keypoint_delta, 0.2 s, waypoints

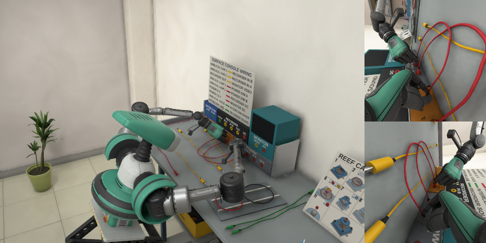R 325 909 1479, 62 71 32, -47 1 88, 0, tips 18 36 125, 17 54 125, 7 44 67, -10 42 60, -21 41 54. L 246 908 1629, 62 71 33, -46 0 89, 0, tips 18 -36 124, 17 -53 125, 6 -44 67, -10 -42 60, -22 -41 54. Base. Camera 948, 0 43 90, 100 0 0

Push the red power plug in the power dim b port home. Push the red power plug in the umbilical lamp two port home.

R504502501504499494498499506t497493500i498510500m499500506r500500502l501498502 L503502503498499506503499496t497506500i498490500m500500504r500501505l500500503
